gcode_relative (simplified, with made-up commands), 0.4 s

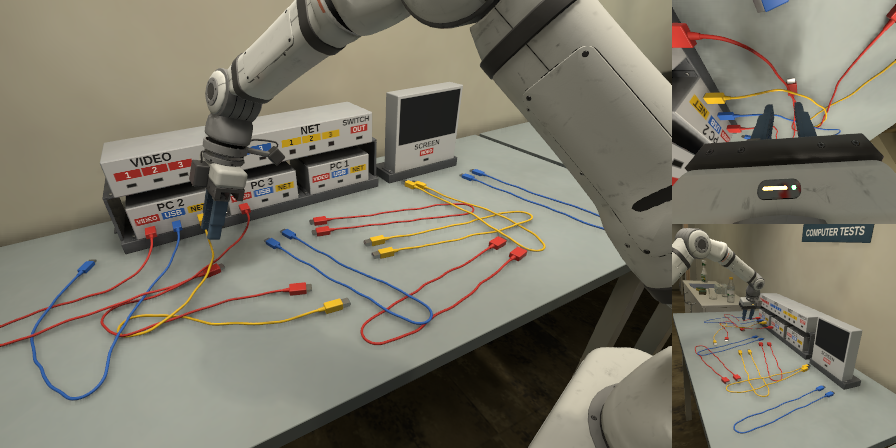R 696 195 81, 7 37 -93, -98 17 0, 29. Camera 141 381 412, 65 -55 -53, -67 -74 -5

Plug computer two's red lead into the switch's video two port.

G91 G1 X-3.2 Y4.8 Z1.9 A1.0 B0.2 C-16.2 S29.2
